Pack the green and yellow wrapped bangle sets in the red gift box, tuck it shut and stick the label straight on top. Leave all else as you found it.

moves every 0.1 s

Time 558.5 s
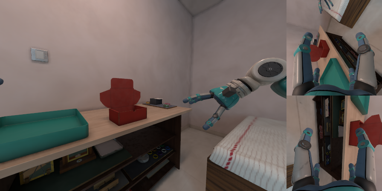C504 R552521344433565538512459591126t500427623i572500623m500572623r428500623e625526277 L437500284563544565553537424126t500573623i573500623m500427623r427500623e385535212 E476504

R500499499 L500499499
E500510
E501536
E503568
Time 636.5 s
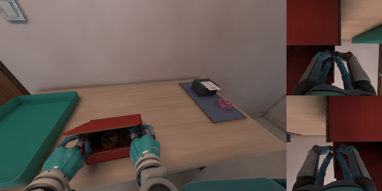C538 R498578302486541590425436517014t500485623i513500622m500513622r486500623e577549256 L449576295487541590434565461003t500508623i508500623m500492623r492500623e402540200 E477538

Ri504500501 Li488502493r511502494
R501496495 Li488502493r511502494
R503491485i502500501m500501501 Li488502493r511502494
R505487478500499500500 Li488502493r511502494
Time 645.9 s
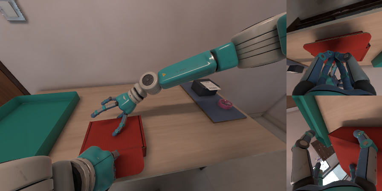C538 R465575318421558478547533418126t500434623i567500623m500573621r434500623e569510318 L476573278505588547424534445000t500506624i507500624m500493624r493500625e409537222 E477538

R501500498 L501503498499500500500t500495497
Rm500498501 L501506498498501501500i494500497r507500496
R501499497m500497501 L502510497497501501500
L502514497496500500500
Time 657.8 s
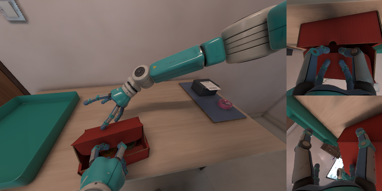C538 R460572320424557469532492406126t500428623i573500623m500575622r427500623e562507319 L477576284492562578435556448035t500524623i525500624m500475623r473500623e415543212 E477538

R501497495497500498500m500502499 L501497497500495500500i503500500m500497500
R501498495498499499500m500501499 L501498497499495500500t500505500i505500500m500495500r490500501
R502500496 L501499497499495500500
R501500497499500500500m500501499 L501499497500495500500t500504500i504500499m500497500r492500500
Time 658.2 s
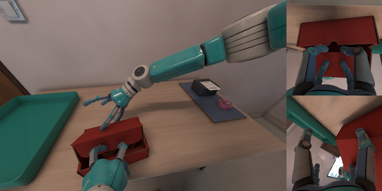C538 R460572319425557467532489406126t500428623i573500623m500573623r427500623e562507319 L478575282486563576439555443045t500529623i529500624m500471623r468500623e419545210 E477538

L502498497500496500500m500498500
Rm500502499 L501499497500496500500i501500500
Rm500502500 L501499497500495500500r496500501
L501499497499495500500
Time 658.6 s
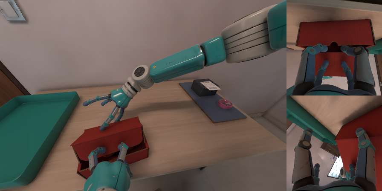C538 R460572319425557467532488406126t500428623i573500623m500573623r427500623e562507319 L478575281481563575443555439048t500531623i531500623m500469623r465500622e423546209 E477538

L501499497499495500500r498500501
L501499498500496500500r499500501
Lr500500501
Lr501500501
Ri500500501m500501499 L500499499r502500501
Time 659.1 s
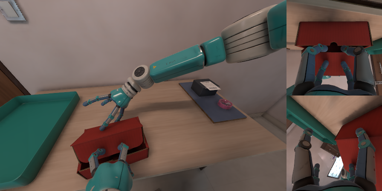C538 R460572319425557467532488406126t500428623i573500623m500573623r427500623e562507319 L478575280477563574446555436049t500531623i531500623m500469623r465500623e425546209 E477538

Lr503500501
L500500500501500501500t500502500i502500500m500498500r501500500
R500499499501500500500 L500501500503500501500
L500502500506500502500t500504500i504500500m500496500r497500500
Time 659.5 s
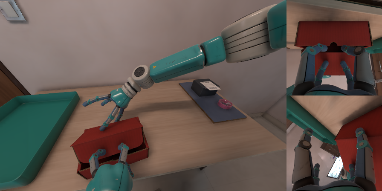C538 R460572318425558467533489406126t500428623i573500624m500573623r427500623e562507319 L478576280476561576446557438052t500533623i532500623m500468623r467500624e425546208 E477538

L499503500507500502500r497500500
L498503500508500502500t500504500i504500500m500496500r494500500
R499499500i500500499m500500501 L498503501509500503500i503500500m500497500r494500500
R499499500501499500500 L498503501509500503500t500504500i505500500m500495500r492500500
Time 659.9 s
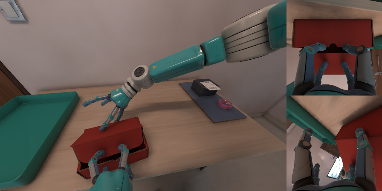C538 R460572319425558467533489406126t500428623i572500624m500574623r427500623e561507319 L477577281474549583443562446059t500537623i536500623m500464623r464500623e425547207 E477538

Ri500500499m500499500 L499503501509500503500m500495500r492500500
L499503501508500502500t500504500i504500500m500493500r491500500
L499503502507500502500m500494500e500500503
R499500500501499501500 L498503502506500502500m500495500r494500500
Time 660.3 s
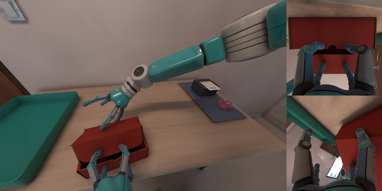C538 R460572319425558467533490406126t500428623i572500623m500573623r427500623e561507319 L477579281472538588441565453069t500541623i540500623m500459623r457500623e425547207 E477538

R499500501502499502500 L498503503503501501500r496500500
R500500501503500502500 L498504504500502500500r498500500
R500500502504500501500 L497504505499502500500m500500501
R499500502505500501500 L497504505499503500500m500502500r500500501
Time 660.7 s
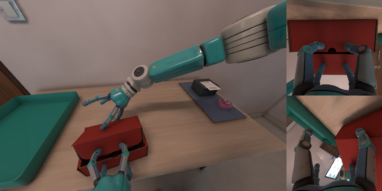C538 R459572320424558469534494406126t500428623i572500623m500573623r427500623e561507319 L476580283474537589439566455071t500541623i540500623m500456623r456500623e424546208 E477538

R499501503504500502500 L497505505499503499500r500500501
R500501503504500502500 L497505505499503499500m500502500r501500501
R500500503 L497504506
R500500503503501501500m500501501 L497504506500503500500m500501500r501500501
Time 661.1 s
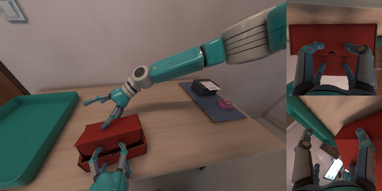C538 R459572321423557471534499406126t500428623i572500623m500572623r427500623e561508319 L475583285478538590438566457069t500541623i540500623m500458623r458500623e422546209 E477538

R499500503503501501500 L497505506500503500500
R499501503503501501500 L497505505499503500500
R499500502503501501500i501500501 L497504505
R500500502 L497502505499502500500
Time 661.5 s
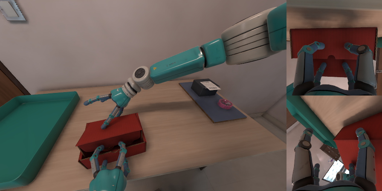C538 R459573323422558475533503406126t500428623i574500623m500573624r427500623e562508319 L474585287481538591437566459069t500541623i540500623m500459623r459500624e420545210 E477538

R500500502502500501500m500500499 L498501504499502500500r499500500
L498500503500502500500
R500500500i498500500m500499499
Lr498500500
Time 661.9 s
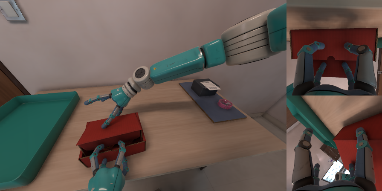C538 R459573323422557475533505406126t500428623i573500623m500573623r427500623e562508319 L473586288483538591436566461069t500541623i540500623m500459623r460500623e419545211 E477538

Ri498500500
hold
L501498499
R500500499502500500500 L502497495r497500500
R499500498503498501500 L503497490
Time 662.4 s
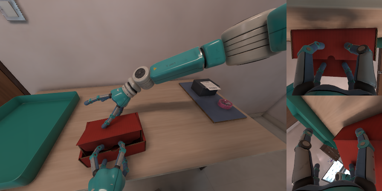C538 R459573323422558476533505406126t500428623i572500623m500573622r427500623e562508319 L474585287483538591436566460069t500541623i540500623m500459623r460500623e419545210 E477538

R499501497504497502500 L504497485e499500495
R498502496505496502500 L503495482499501500500t500492500i492500500m500508500r507500500
R497502495506495502500i501500500 L500492481497502500500t500488500i488500500m500512500r512500500
R497502494508493503500m500500501 L494489482494503500500t500488500i488500500m500512500r512500500
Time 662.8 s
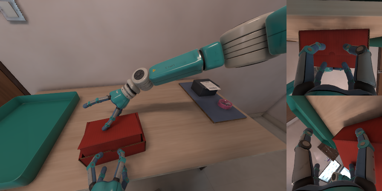C538 R458574322422557474539512409126t500428623i572500623m500573623r427500623e561510317 L475584280484540590435565460057t500535623i535500624m500464623r464500623e417545207 E477538

R496502493511491504500 L487486487491505500500t500488500i487500500m500513500r512500500
R495501492512489504500 L482484492490507500500t500488500i487500500m500513500r512500500
R495501492512489504500 L481483494490508500500t500488500i487500500m500513500r512500500
R496502492512489505500 L480483495489507500500t500489500i488500500m500512500r512500500e466482506
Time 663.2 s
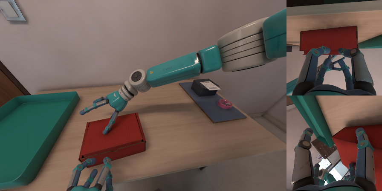C538 R456575319423557472551528419126t500428623i573500623m500572624r427500623e559512316 L468578275493552585431559458028t500520623i521500624m500479624r478500623e404540205 E477538

R497502493511490505500 L478483496489507500500t500494500i493500500m500506500r506500500
R497501494510492504500 L475484499490507500500t500496499i495500499m500505499r506500499
R498501495508494503500m500501499 L473485502491507500500t500497499i494500498m500505498r504500498
R499501496506496502500 L472486505491506500500t500494497i490500495m500510495r509500496
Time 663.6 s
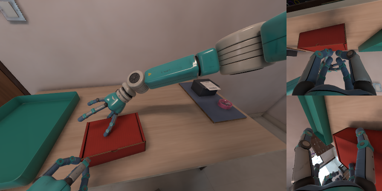C538 R455575316424557469559541431126t500428623i573500623m500572624r427500623e558514315 L457571275501565576427552457014t500513623i513500623m500486623r485500623e389530208 E477538

R499503497505498501500 L471488509492505500500t500499500i499500499m500501499r501500500
R499504499504499501500m500502499 L471490511493505500500t500501501i503500501m500498501r500500501
R500504499 L471491511494504500500r498500502e474466509
R501500500 L472491511494504500500
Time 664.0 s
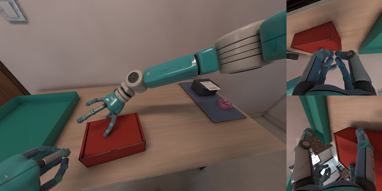C538 R454575316425558469561543434126t500428623i573500623m500572623r427500623e557513315 L445567279507573568423548457011t500512623i511500623m500488622r487500623e377516212 E477538

R501490501502500502500 L472491511494504500500
R500480502m500503499 L474491511494503500500
R499474501m500501500 L481493508496503500500
R500479501 L488495504497502500500
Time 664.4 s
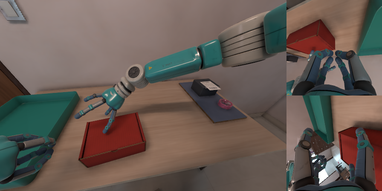C538 R454568316424557470560545434126t500428623i573500623m500574623r427500623e560508318 L434564283510578562421544457012t500512623i512500623m500487623r487500623e370502213 E477538

R500489500 L494497501
L499498500500500500500
Rm500499500 L501499500
hold
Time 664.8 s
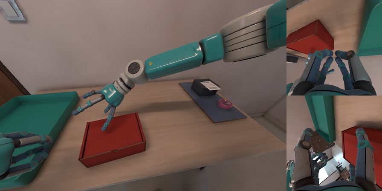C538 R454566316424557470560546434126t500428623i573500623m500573623r427500623e560507319 L433564284511579561421544457012t500512623i512500623m500487623r487500623e369501213 E477538

R505498501500502501500t500505500i495500500m500495500r505500500
R515496506500505503500m500495500
R527495511500508505500t500510500i489500500m500489500r511500500
R539494516500512508500t500504501i493500502m500492502r507500502
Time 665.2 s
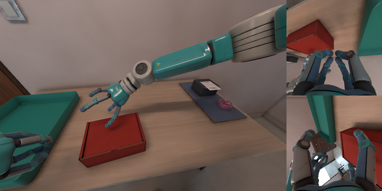C538 R460565319420554475554548430119t500434624i566500624m500566623r434500624e568507319 L433564284511579561421544457012t500512623i512500623m500487623r487500623e369501213 E477538

R546493519500515510500t500499500i500500499m500499500r501500500
R549493520500516511500t500505499i495500499m500496499r506500499
R549493520500515511500t500508499i492500499m500491499r508500499
R550493520501516510500t500510499i490500499m500490499r509500499 L500499499
